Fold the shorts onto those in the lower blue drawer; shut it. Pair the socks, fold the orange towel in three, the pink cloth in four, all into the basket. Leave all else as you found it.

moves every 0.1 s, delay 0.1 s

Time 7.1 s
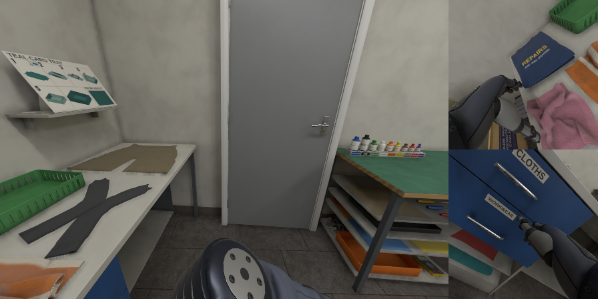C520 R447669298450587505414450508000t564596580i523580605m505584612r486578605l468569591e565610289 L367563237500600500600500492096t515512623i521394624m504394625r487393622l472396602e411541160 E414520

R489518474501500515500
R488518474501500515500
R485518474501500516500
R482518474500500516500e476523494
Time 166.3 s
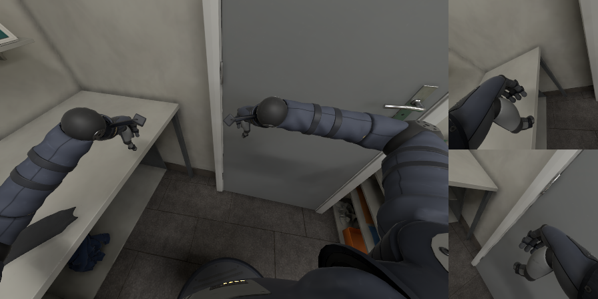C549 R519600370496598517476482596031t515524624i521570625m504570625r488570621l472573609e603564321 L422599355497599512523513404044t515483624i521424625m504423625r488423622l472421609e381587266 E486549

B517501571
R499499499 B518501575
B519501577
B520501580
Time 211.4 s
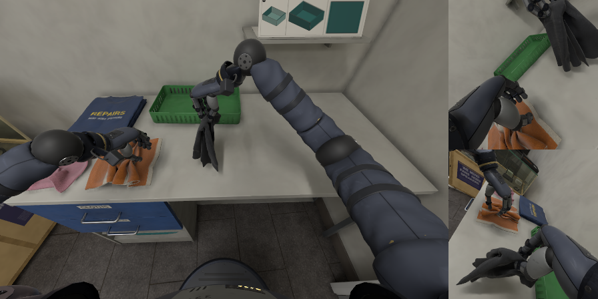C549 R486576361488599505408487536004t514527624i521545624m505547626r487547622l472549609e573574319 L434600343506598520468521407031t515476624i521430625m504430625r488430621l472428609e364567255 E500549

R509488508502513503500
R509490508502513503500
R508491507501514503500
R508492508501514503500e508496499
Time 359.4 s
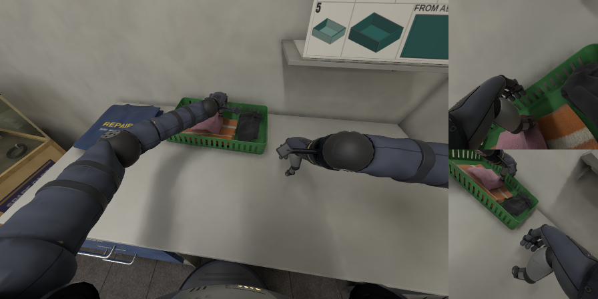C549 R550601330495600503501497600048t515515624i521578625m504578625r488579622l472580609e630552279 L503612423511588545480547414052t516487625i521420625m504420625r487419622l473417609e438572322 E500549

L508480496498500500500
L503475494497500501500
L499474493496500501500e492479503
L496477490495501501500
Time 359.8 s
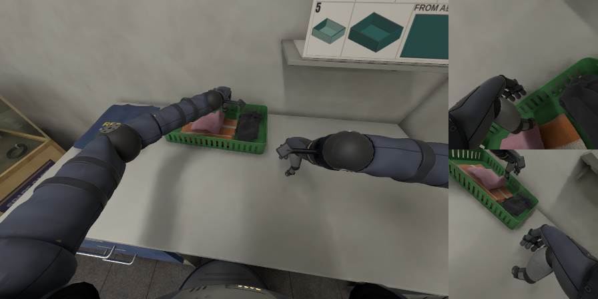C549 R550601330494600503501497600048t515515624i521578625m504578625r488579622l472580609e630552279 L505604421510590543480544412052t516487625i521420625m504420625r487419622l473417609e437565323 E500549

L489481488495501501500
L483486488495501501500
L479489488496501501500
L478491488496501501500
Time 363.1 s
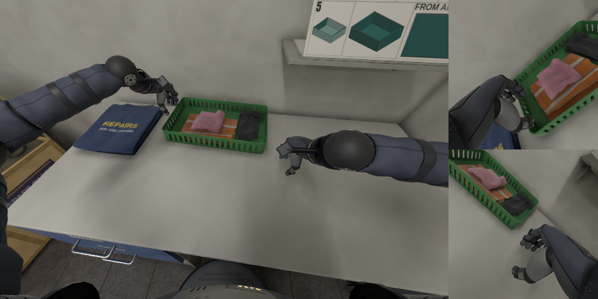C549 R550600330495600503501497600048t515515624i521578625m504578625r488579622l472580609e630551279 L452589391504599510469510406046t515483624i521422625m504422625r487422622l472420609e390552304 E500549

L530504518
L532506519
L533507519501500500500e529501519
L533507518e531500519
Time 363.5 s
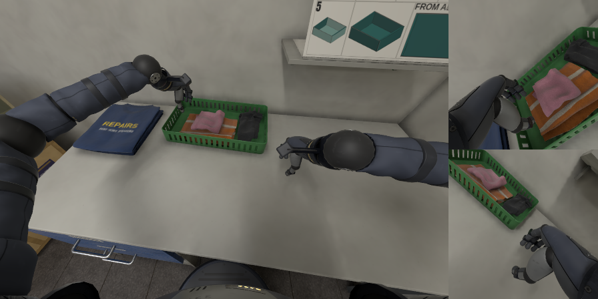C549 R550601330495600503501497600048t515515624i521578625m504578625r488579622l472580609e630552279 L466592399504599511470511405047t515484625i521422625m504422625r487422622l472420609e402554313 E500549

L533509517501499500500e532503517
L533511517e534505516
L532513517501499500500e534505514
L530517516501499500500e534507512
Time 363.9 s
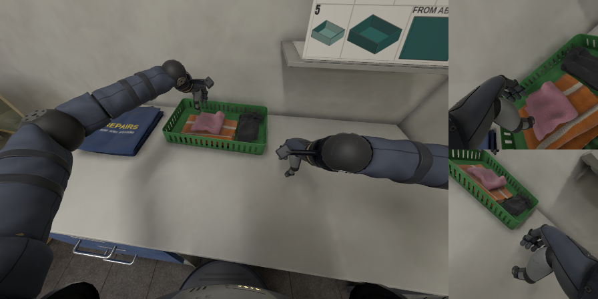C549 R550602330495600503501497600048t515515624i521578625m504578625r488579622l472580609e630552279 L481597407503599511471512405047t515484625i521422625m504422625r487422622l472420609e417556320 E500549

L527519513e531509509
L523519511501499500500e528508507
L518517508
L513511506
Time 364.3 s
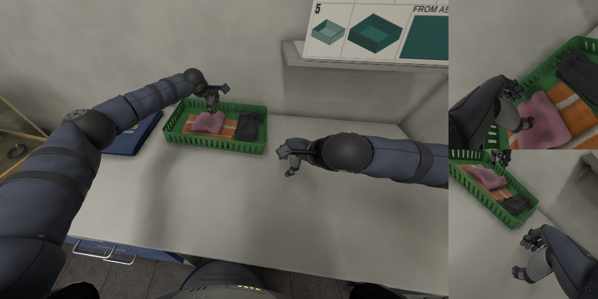C549 R550601330495600503501497600048t515515624i521578625m504578625r488579622l472580609e630552279 L492605412503599512472512405047t515484625i521422625m504422625r487422622l472420609e430559323 E500549

L506506503
hold
hold
hold
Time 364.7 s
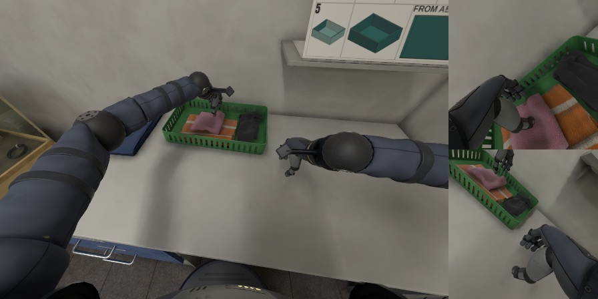C549 R550601330495600503501497600048t515515624i521578625m504578625r488579622l472580609e630552279 L493607413503599512472512405047t515484625i521422625m504422625r487422622l472420609e432560323 E500549

hold
L500502500
L500504500
L501505499
L501506499
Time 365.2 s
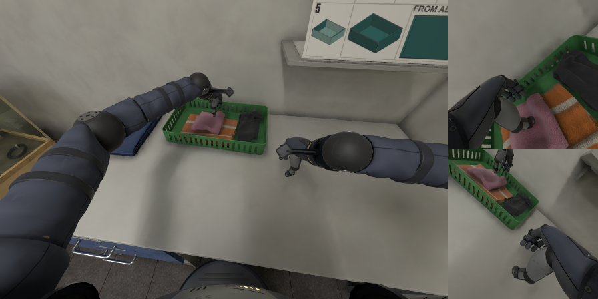C549 R550601330495600503501497600048t515515624i521578625m504578625r488579622l472580609e630552279 L493608413503599512472512405047t515484625i521422625m504422625r487422622l472420609e432560323 E500549

L501506500
L501505500499499499500
L501505499
L501505499500500500500
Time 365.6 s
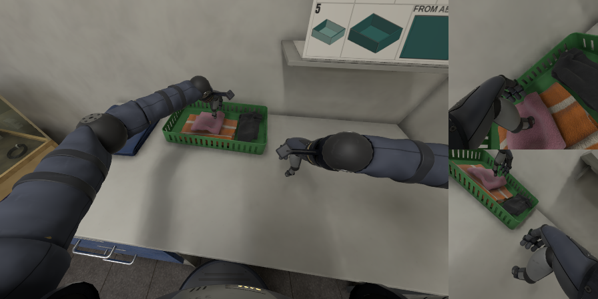C549 R550601330494600503501497600048t515515624i521578625m504578625r488579622l472580609e630552279 L494611413504599511473512404047t515484625i521422625m504422625r487422622l472420609e433562323 E500549

L501505500
L501505500
L501506500
L501506499
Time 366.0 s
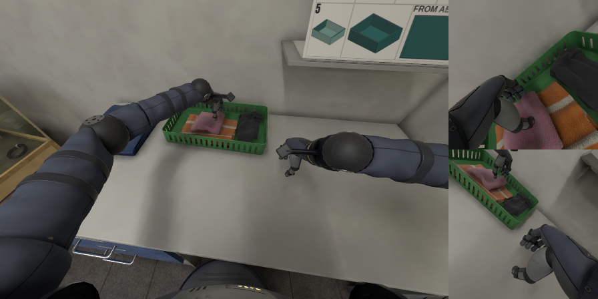C549 R550601330494600503501497600048t515515624i521578625m504578625r488579622l472580609e630552279 L494613413504599511472512405047t515484625i521422625m504422625r487422622l472420609e433563323 E500549

L501505499
L501504500
L502505500
L502505499
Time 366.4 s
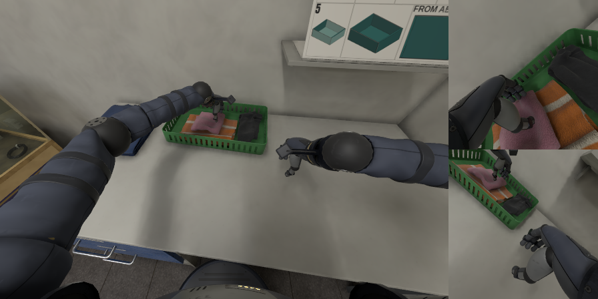C549 R550601330495600503501497600048t515515624i521578625m504578625r488579622l472580609e630552279 L495616413504599511473512405047t515484625i521422625m504422625r487422622l472420609e434564323 E500549

L503505499
L503505499
L503505499
L503505499
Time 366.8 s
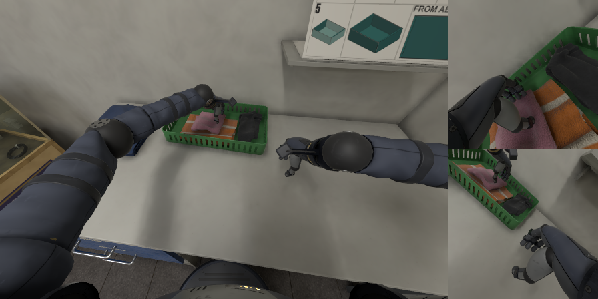C549 R550601330494600503501497600048t515515624i521578625m504578625r488579622l472580609e630552279 L496618412504599511472512405047t515484625i521422625m504422625r487422622l472420609e435566323 E500549

L503504499
L502504500
L502504500
L502503499
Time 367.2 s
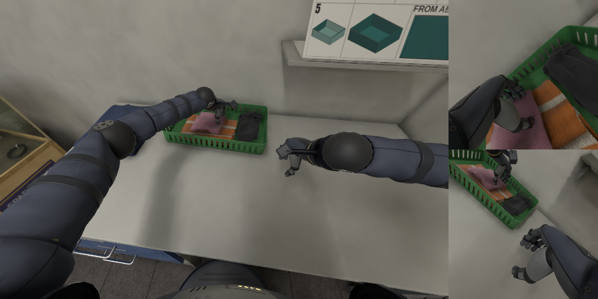C549 R550601330495600503501497600048t515515624i521578625m504578625r488579622l472580609e630552279 L498620412504599511472512405047t515484625i521422625m504422625r487422622l472420609e436567323 E500549

hold
hold
hold
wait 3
L500494501t500500499
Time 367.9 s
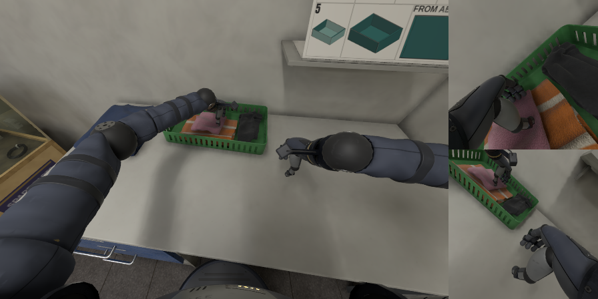C549 R550601330494600503501497600048t515515624i521578625m504578625r488579622l472580609e630552279 L498620412504599511472512405047t515484625i521422625m504422625r487422622l472420609e436567323 E500549

L500488501
L501481500
L500476500e497486502
L496474498t500500501e492483502
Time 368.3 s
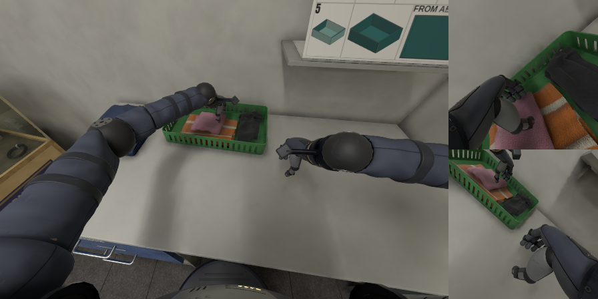C549 R550601330494600503501497600048t515515624i521578625m504578625r488579622l472580609e630552279 L498613412504599512472512405047t515484624i521422625m504422625r487422622l472420609e435563323 E500549

L492473496
L488475494500501500500
L484477493
L481479491500501500500
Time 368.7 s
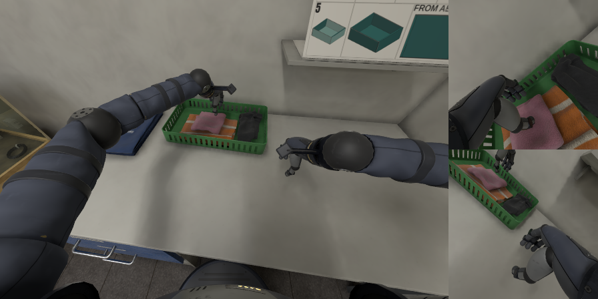C549 R550601330494600503501497600048t515515624i521578625m504578625r488579622l472580609e630552279 L493601410504599512472512405047t515484625i521422625m504422625r487422622l472420609e428557323 E500549

L479482490
L478485489500501500500
L477488488
L476490487499501500500
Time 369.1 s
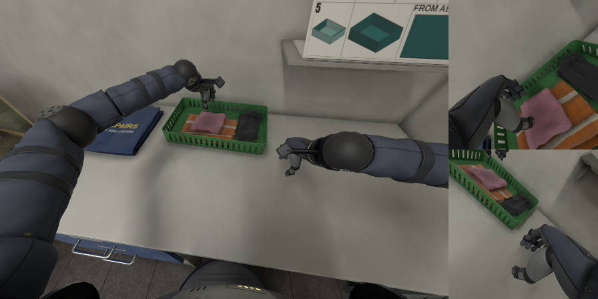C549 R550601330494600503501497600048t515515624i521578625m504578625r488579622l472580609e630552279 L482594404504599512470513405047t515484625i521422625m504422625r487422622l472420609e416554320 E500549

L475491487
L475492487e474493488
L475493486
L475494486
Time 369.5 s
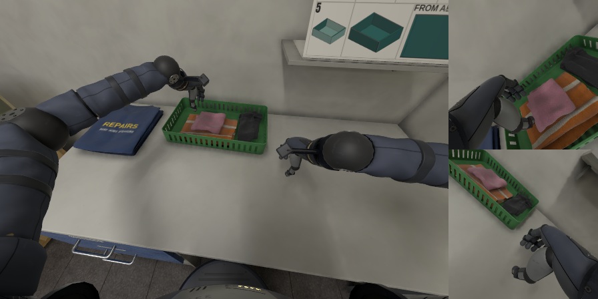C549 R550601330494600503501497600048t515515624i521578625m504578625r488579622l472580609e630552279 L472590399504599512470512405047t515484625i521422625m504422625r487422622l472420609e405552315 E500549

L475495486499501500500
L475496486
L475496486
L475497486
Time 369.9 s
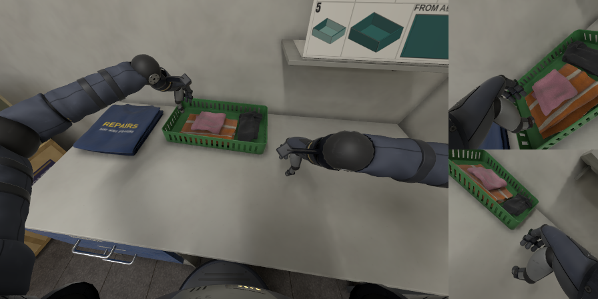C549 R550601330494600503501497600048t515515624i521578625m504578625r488579622l472580609e630552279 L461588393504599511469512406047t515484625i521422625m504422625r487422622l472420609e394552308 E500549

L475498486499500500500
L476498487
L478499488
L483499490
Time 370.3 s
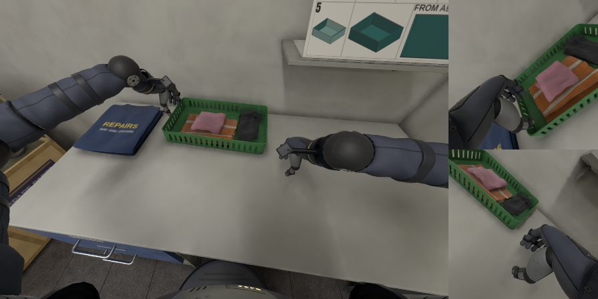C549 R550601330494600503501497600048t515515624i521578625m504578625r488579622l472580609e630552279 L449588387504599510469511405047t515484625i521422625m504422625r487422622l472420609e386552301 E500549

L488499493
L494500497
hold
L500500500
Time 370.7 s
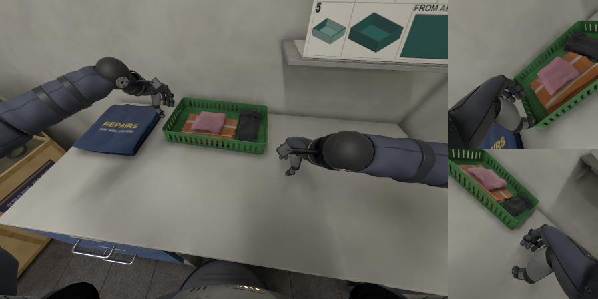C549 R550601330494600503501497600048t515515624i521578625m504578625r488579622l472580609e630552279 L447588385504599510469511405047t515484625i521422625m504422625r487422622l472420609e384552298 E500549

hold
Rt500496500i500505500m500504500r500504500l500505500 L499499499t500504500i500496500m500496500r500496500l500496500
R501499500t500487500i500513500m500513500r500513500l501510500 L497499495t500513500i500488500m500488500r500487500l500488499
R501497500t500480500i500519500m500520500r500518500l501515497 L496498491499500501500t500520500i500480500m500480500r500482500l500482496e494494494
R501496500t500478499i500520500m500523500r500523500l500516494 L493497486t500524498i500477499m500477500r500477500l500482493
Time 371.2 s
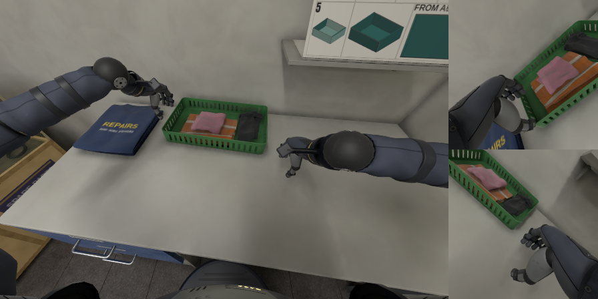C549 R550600330494600503501497600081t515499625i521595625m504595626r488595622l473593608e630552279 L445587383503600509469510405080t515500625i521405626m504406625r487406622l472404606e382552297 E500549

R502495500t500485499 L491496482t500516498m500484500
R502494500i500507499 L490497479499499500500
R502494501t500498499l499506497 L489496478
R502494501 L489495477499499500500
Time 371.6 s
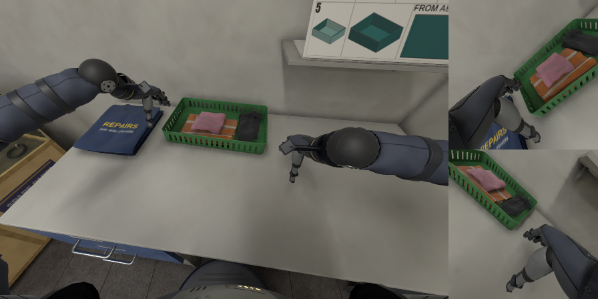C549 R551598330495600503501497600096t515489623i521605624m504606626r488607622l473601604e631551278 L441586375503600509470509405096t515512623i521394624m504394625r487394622l473399604e377551290 E500549

R502494501 L489496477499499501500
R502494501 L489496477
R502494500 L489495478499499500500
R502494500 L490495479498499500500
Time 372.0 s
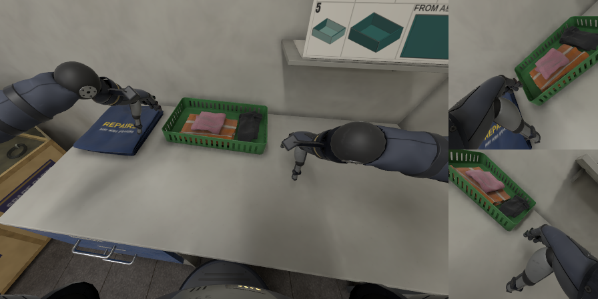C549 R552595331494600503501497600096t515488623i521605624m504606626r488607622l472604602e631550277 L436583363502600508472508404096t515512623i521394624m504394625r487394622l473399604e371550281 E500549

R502495501 L491497481
R502496501 L493497485
R501497500 L495498489
L497499494
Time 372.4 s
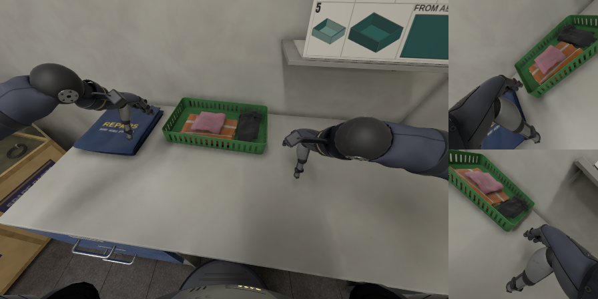C549 R553593331494600503501497600096t515488623i521605624m504606626r488607622l472604602e631549276 L433582357502600507472507404096t515512623i521394624m504394625r487394622l473399604e368550275 E500549

hold
hold
hold
hold
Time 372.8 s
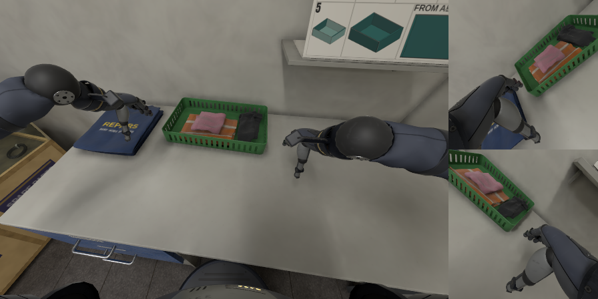C549 R553593331494600503501497600096t515488623i521605624m504606626r488607622l472604602e631549276 L433583357502600507472507404096t515512623i521394624m504394625r487394622l473399604e368550274 E500549

hold
hold
hold
hold
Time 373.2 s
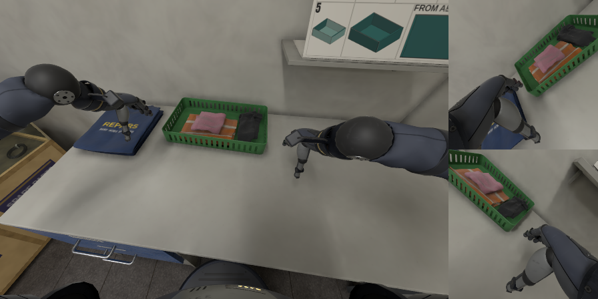C549 R553593331494600503501497600096t515488623i521605624m504606626r488607622l472604602e631549276 L433583357502600507472507404096t515512623i521394624m504394625r487394622l473399604e368550274 E500549

hold
hold
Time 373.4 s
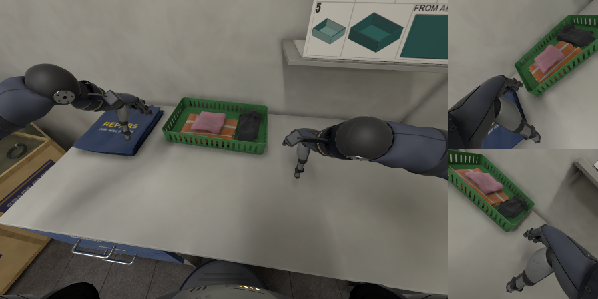C549 R553593331494600503501497600096t515488623i521605624m504606626r488607622l472604602e631549276 L433582357502600507472507404096t515512623i521394624m504394625r487394622l473399604e368550274 E500549

hold
hold
hold
hold
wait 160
done
